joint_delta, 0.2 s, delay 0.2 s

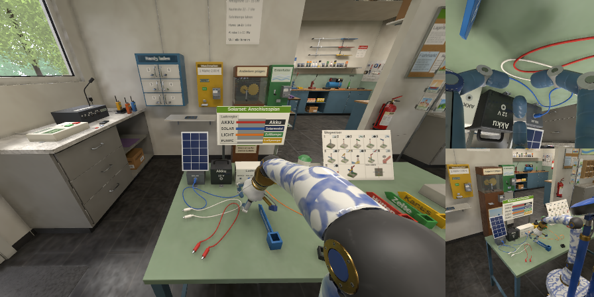R joints 18 2 17 112 18 48 -111, 501 51 842, 33 23 -91, -22 96 16, 29, tips 0 -22 132, 20 12 133, -20 11 133. Torso joints 273. Base. Camera 32 150 1328, 90 -1 -45, -1 -100 0

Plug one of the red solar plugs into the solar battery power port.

R453472542511480612312500t500500500i500500500m499500501 B500500500
